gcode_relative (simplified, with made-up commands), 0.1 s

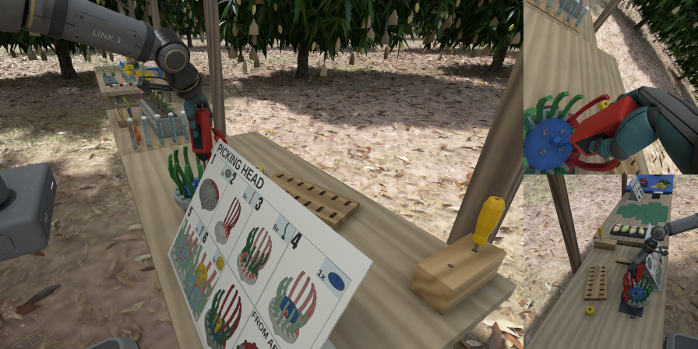R 530 -9 253, 3 -2 -100, 69 72 0, 35, tips 14 14 105, 20 62 105, 3 61 104. Base. Camera 327 -677 479, 44 77 -46, 87 -49 0

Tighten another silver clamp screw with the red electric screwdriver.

G91 G1 X0.0 Y0.0 Z0.0 A0.0 B0.0 C0.0 S20.5
